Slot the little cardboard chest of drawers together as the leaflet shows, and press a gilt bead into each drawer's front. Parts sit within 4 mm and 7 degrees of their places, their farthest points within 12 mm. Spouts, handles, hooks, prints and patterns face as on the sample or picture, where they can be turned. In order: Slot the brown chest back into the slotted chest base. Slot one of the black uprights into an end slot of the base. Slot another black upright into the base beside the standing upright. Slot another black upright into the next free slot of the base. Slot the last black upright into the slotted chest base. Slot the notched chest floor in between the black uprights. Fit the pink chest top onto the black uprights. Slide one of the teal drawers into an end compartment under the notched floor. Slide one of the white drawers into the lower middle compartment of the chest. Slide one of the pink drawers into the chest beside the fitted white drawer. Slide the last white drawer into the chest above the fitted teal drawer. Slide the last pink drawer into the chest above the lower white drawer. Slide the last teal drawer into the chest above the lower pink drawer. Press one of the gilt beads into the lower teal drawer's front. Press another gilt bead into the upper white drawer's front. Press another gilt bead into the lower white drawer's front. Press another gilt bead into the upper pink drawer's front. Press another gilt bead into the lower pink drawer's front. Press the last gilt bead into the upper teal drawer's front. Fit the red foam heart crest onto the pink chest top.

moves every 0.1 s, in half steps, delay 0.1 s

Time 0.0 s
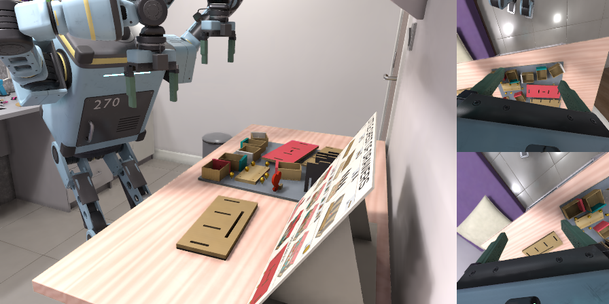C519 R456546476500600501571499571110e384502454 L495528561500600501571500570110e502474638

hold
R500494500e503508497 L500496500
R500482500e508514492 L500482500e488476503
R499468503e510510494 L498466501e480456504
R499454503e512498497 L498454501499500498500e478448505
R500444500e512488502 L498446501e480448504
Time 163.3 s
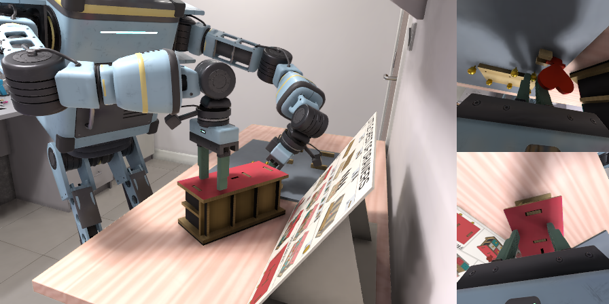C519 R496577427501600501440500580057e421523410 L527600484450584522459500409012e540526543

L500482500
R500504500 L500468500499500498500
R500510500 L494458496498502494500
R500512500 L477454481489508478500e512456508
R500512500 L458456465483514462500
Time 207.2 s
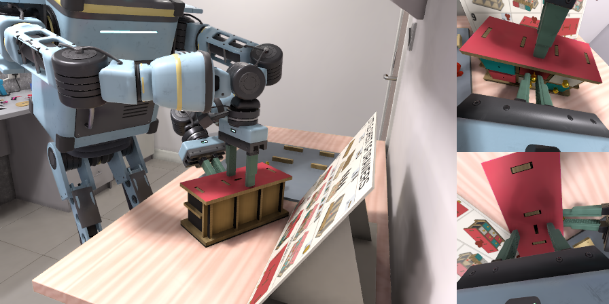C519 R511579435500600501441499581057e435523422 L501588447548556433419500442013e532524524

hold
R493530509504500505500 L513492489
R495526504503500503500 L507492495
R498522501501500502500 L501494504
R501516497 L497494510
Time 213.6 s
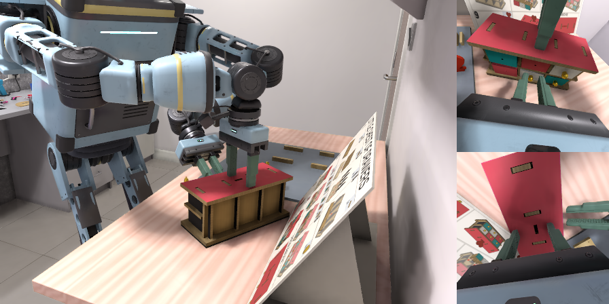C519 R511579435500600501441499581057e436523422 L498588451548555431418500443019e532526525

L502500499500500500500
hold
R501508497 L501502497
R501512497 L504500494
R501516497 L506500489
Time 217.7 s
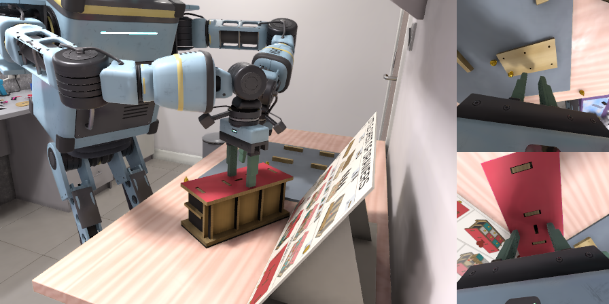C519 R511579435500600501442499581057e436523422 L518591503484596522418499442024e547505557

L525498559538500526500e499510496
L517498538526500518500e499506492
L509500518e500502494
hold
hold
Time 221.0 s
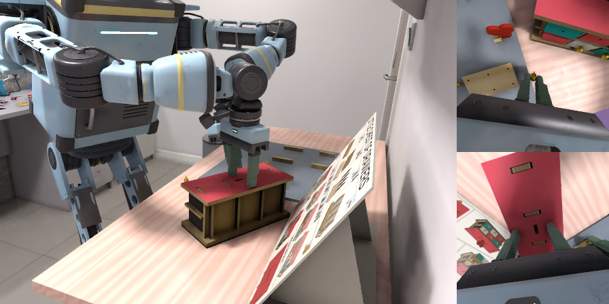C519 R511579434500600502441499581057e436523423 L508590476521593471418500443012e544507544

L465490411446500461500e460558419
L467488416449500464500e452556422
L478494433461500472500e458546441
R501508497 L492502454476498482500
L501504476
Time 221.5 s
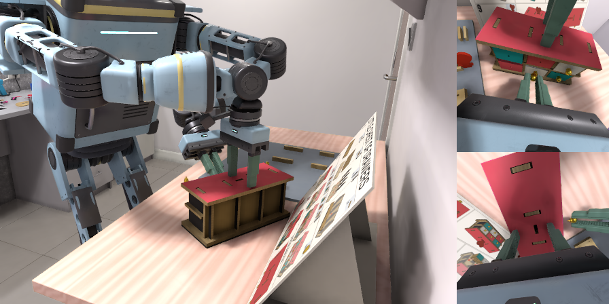C519 R511579434500600502441499581057e436522423 L499587453545560434418499443012e534521525

L502504493497500497500
hold
hold
hold
hold
L504500500
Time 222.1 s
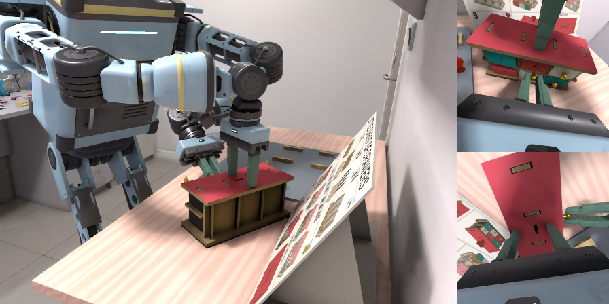C519 R511579434500600501441499581057e436522423 L499588450548555431418499442012e532523523

hold
hold
hold
L505502491
L509500486
L511500485
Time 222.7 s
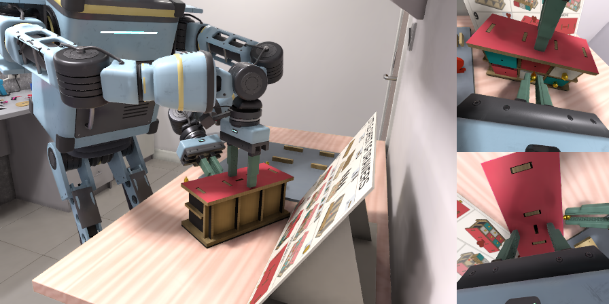C519 R512579434500600501441499581057e436522423 L499588450548555432418500442012e532523523

L510500487
hold
hold
hold
R501512497 L503502497
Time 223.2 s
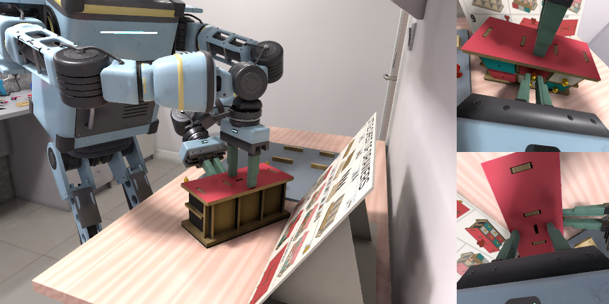C519 R512579434500600501441499581057e436522423 L501588447548555432418500442012e532522523

R501516497 L506502493
R501520497 L507502491
R499522498 L505500491
R500522500501500502500 L504500494
hold
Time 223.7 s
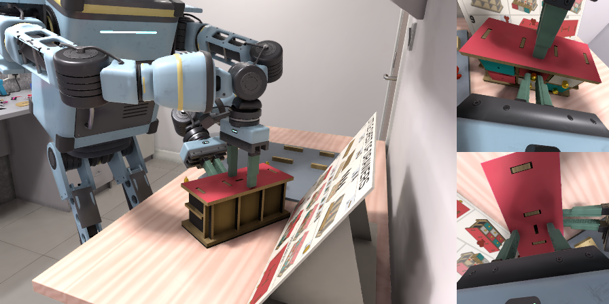C519 R512579434500600501441499581057e436522423 L502588446548555432418500442012e532522523

hold
R501514497
R500508496500500500500 L503500497500500500510
L504500499500500500508
R501508497
hold
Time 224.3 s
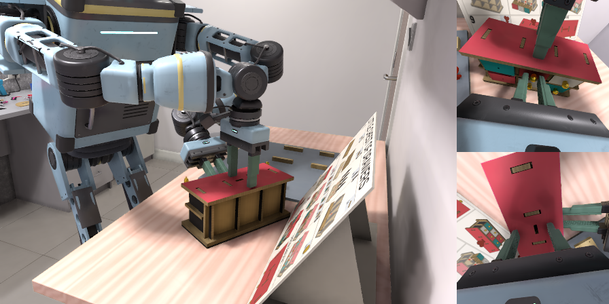C519 R512579434500600501441499581057e436522423 L502588446548555432418500442020e532522523

L498502501
L494502507
L488502513
L488502518
L491502516
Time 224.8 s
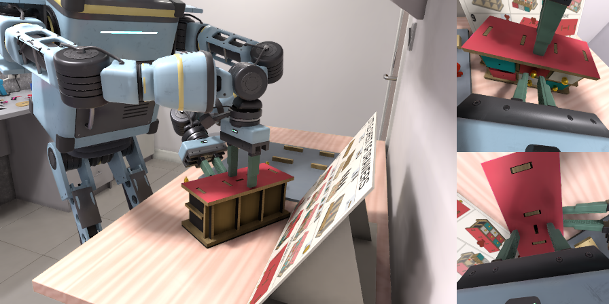C519 R512579434500600501441499581057e436522423 L500588448548555432418500442020e532522523

L495502509
hold
hold
L502500499500500500487
hold
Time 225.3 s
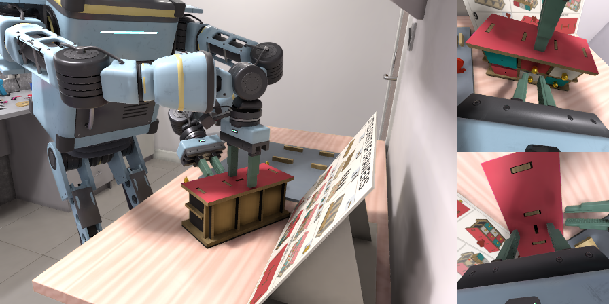C519 R512579434500600501441499581057e436522423 L499588450548555432418500442020e532523524

hold
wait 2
R501512497 L504502494
R501516497 L508502488
R498522501501500502500 L509502486
R497526503503500503500 L511500485
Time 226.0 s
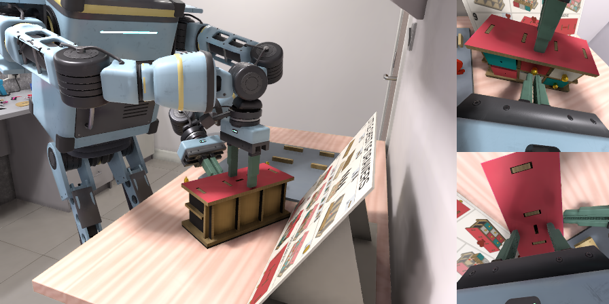C519 R512579434500600501441499581057e436522423 L500588449548555432418500442004e532523524

R494528507 L518500480500500500500
R491532510506500504500 L522500474
R488536513507500508500 L525498471
R487540516509500507500 L522492470
hold
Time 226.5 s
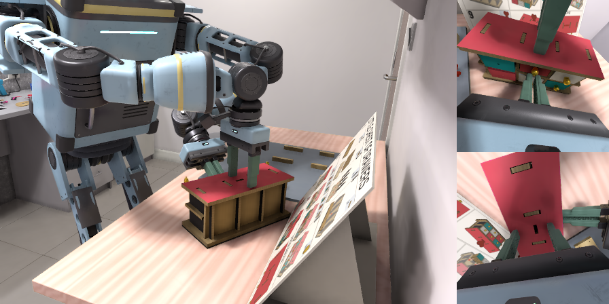C519 R512579434500600502442499581058e436523423 L501589447547557433418500443005e532523523

R487540516 L517486478
hold
hold
R491532510505500507500 L511486485
R495526504501500504500 L507486491
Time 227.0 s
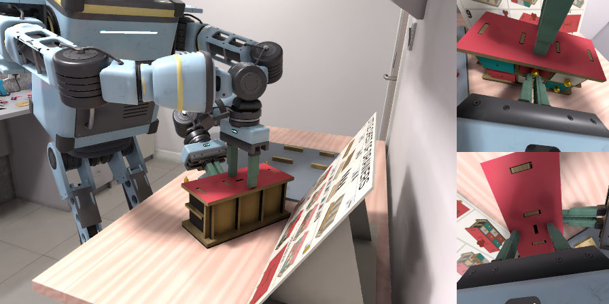C519 R512579434501600501442499581058e436523423 L502590446547557433418500443005e532523523

R498524501 L506486493
R500520500501500502500 L503486497
R499514498 L499486503e501492497
R501510497497500499500 L493488509e501492497
R499508498 L486490518
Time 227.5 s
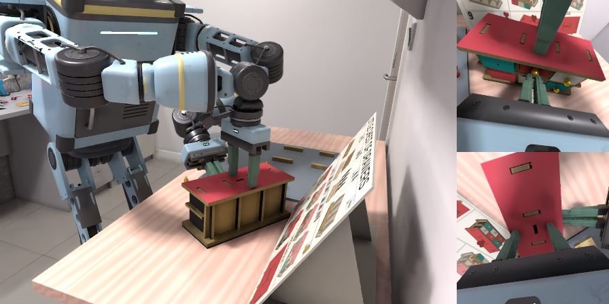C519 R512579434499600502442498581057e436522423 L502589447547556432418500443005e532523523

R499510498 L482494524
L488500518
hold
hold
L500504500
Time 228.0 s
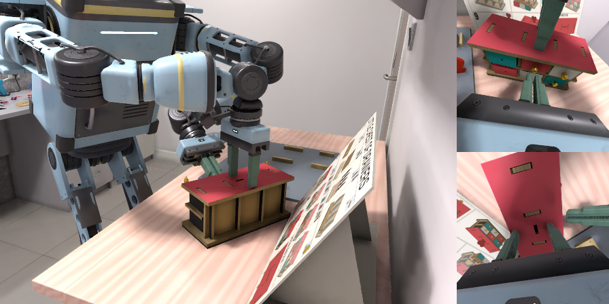C519 R512579434500600501442499581057e436522423 L499587450548555432418500442004e532523523

hold
hold
L498502501
hold
hold
L500502500
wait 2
R501508497 L503496497494500496500
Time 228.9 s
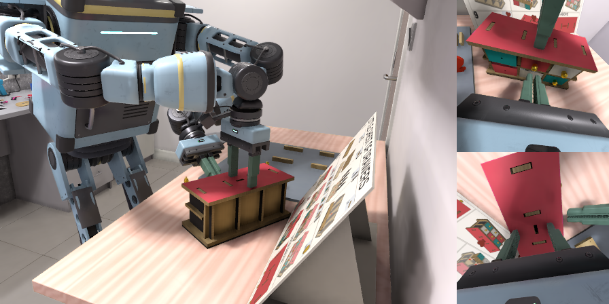C519 R512579434500600501442499581057e436522423 L499588451548555432418500442004e532523523

R502508495 L506492493487500490500
L508490493485500489500
L509492490486500491500
R503512497 L509496490
R503516497500500500500 L508500488
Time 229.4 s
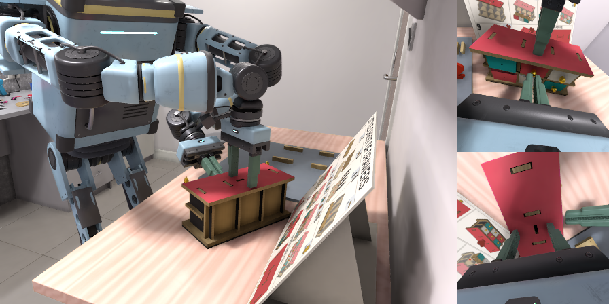C519 R512579434500600501442499581057e436522423 L500586449552544426418500442004e531525523

R500522500 L511500485
R497526503503500501500 L513502484
R496528506504500505500 L514500482
R493532509507500506500 L521500477
R490536513 L525500471
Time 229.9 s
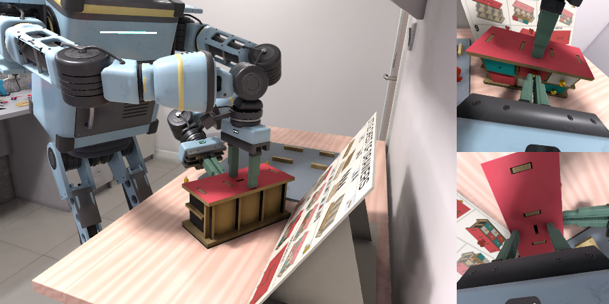C519 R512579434500600501442499581057e437522423 L501586447551544426418500443005e531524523

R489538515509500507500 L528500467
R489540515 L528502467
L528502467497498497500
hold
hold
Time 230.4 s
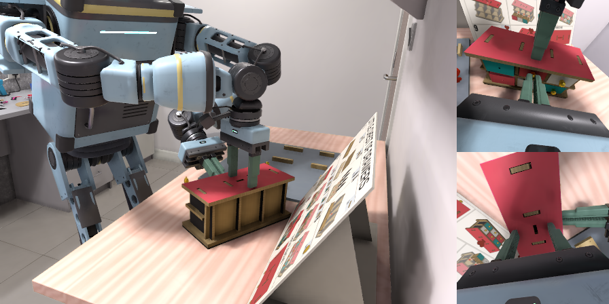C519 R512579434501600501442499581059e436523423 L501586447551545427418500443005e531524523

L530500467
R488542518510500509500 L533500463
hold
R490542517
R491538514509500507500 L527502470
R493532509507500506500 L522502479
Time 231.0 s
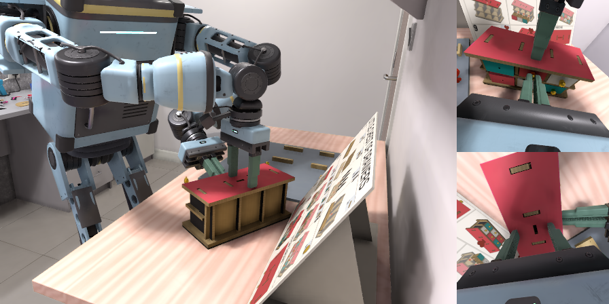C519 R512579434500600501442499581059e436523423 L501586447551545427418500443005e531524522

R496528506504500505500 L516502485
R499524503503500503500 L512502491
R502516499503500501500 L506502500e499496498
R503508497500500500500 L500502506497500499515
R502508495 L498502505
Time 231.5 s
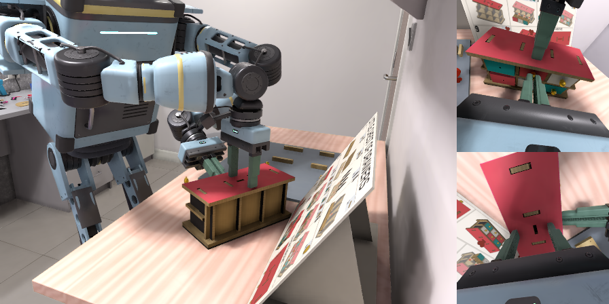C519 R512579434500600501442499581058e436523423 L501585447552543426418500442007e531524522

L498502505
hold
hold
hold
L503506492
L508510486
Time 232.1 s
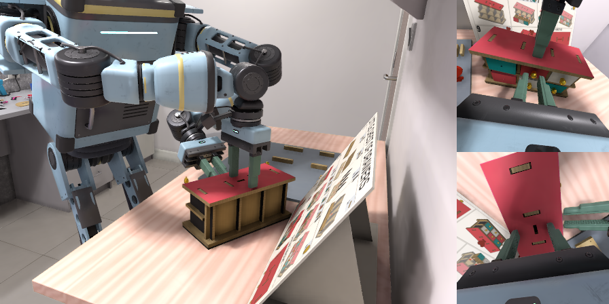C519 R512579434500600501441499581057e436522423 L501586448552543426418500442020e531525523

L509512486
L506510489
L503506492
hold
L502502499
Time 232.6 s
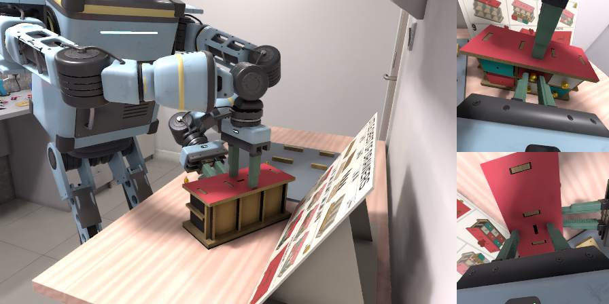C519 R512579434500600501441499581057e436522423 L502587445552543426418500442020e530525522

L502502499501500502480
hold
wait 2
L500502500
L498502505
L495504509
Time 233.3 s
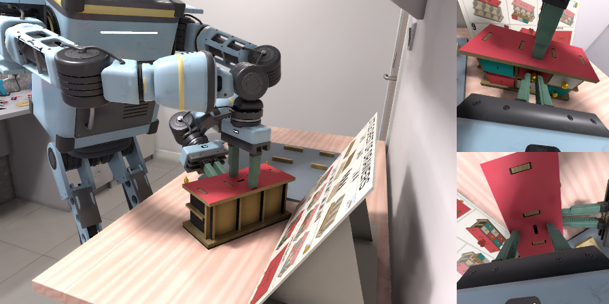C519 R512579434500600501441499581057e436522423 L503587445552543426418499442012e531525522

L496504506
hold
L500502500502500499500
hold
L498502501
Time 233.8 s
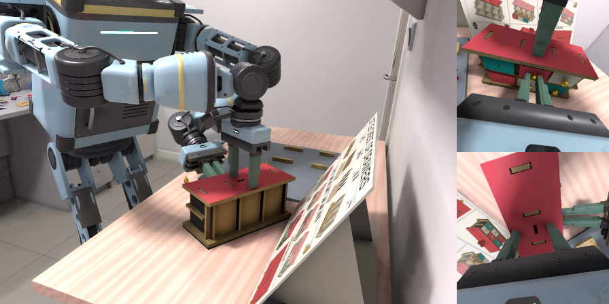C519 R512579434500600501441499581057e436522423 L502588446552543426418500442012e531526522

L497502503
L495502509
hold
hold
hold
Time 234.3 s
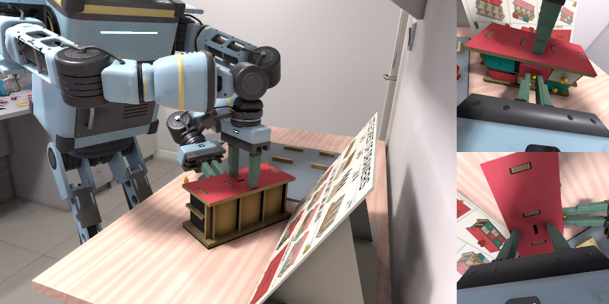C519 R512579434500600501441499581057e436522423 L501588448552543426418500442012e530526522

L505502491
L511500485500500500510
L510500487
hold
hold
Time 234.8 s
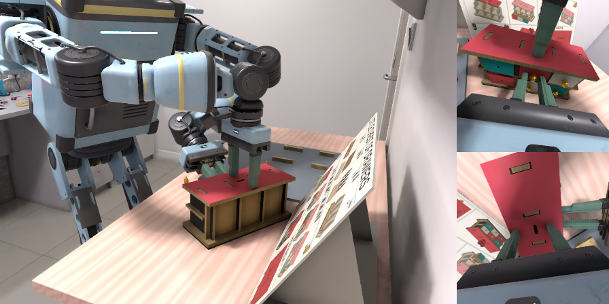C519 R512579434500600501441499581057e436522423 L502588446552543426418500442022e530526522

R502504499 L499500503
R510492505 L489500515
R522478513 L479496530
R547476531 L473470536
R565486545 L476442537501498502500e509472501
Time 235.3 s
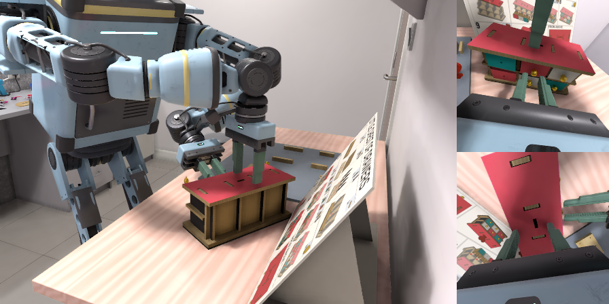C519 R516576435500600501442499581057e438521425 L499587450552543426418500442022e531526523

R557504542 L494430535507490506500e515458505
R536516525 L516440535516478513503
R516512509 L530472544524464523500
R505506502 L540508557529456530500
L543526565529452536500
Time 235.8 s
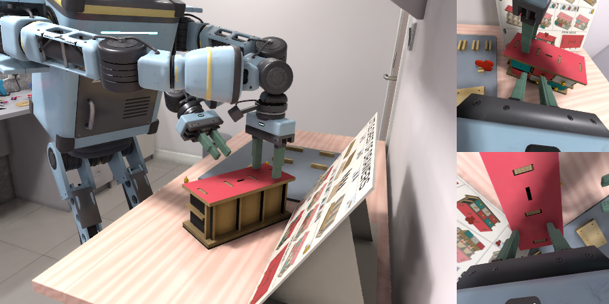C519 R526578443500600501442499581057e450518441 L502574461558559444431499427025e535519526

L542526567528450538500
L537526567522450541500
L535526566519450542500
L534524564515450544500
L533522562511452545500e521506576
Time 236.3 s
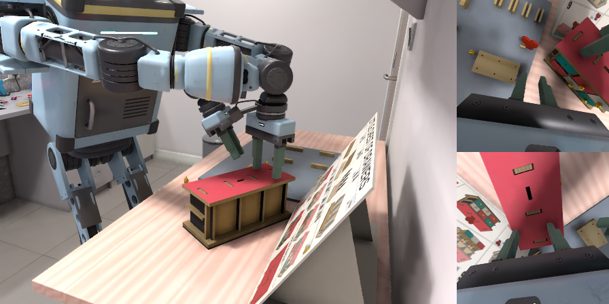C519 R526578443500600501442499581057e450518441 L512580479546587485471499404025e540523540

L532522560505452545500e518504583
L529520557501450547500e514506591
L528520555497450546500
L530518555494452545500
L529518553490452545500
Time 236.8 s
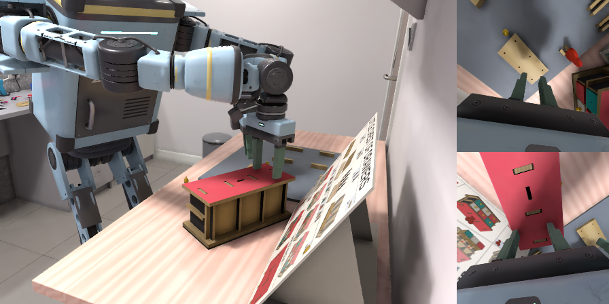C519 R526578443500600501442499581057e450518441 L520586494508600500518499402025e544525563

L531516550485452544500
L532516548480452542500
L533514545477450539500
L534512543473452536500
L533510541472456533500
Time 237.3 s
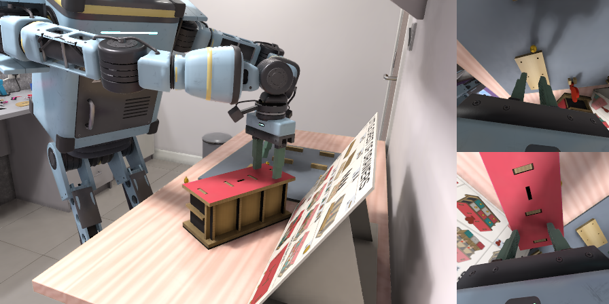C519 R526578443500600501442499581057e450518441 L529590507472594479560500420025e541525592

L528508532477464524500
L519506521484476515500
L510504509492488507500
hold
hold
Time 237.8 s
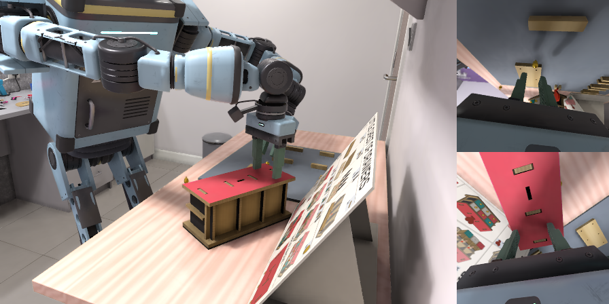C519 R526578443500600501442499581057e450518441 L534591513465584457577500437025e535521608

hold
hold
hold
L498498501
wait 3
L500516500
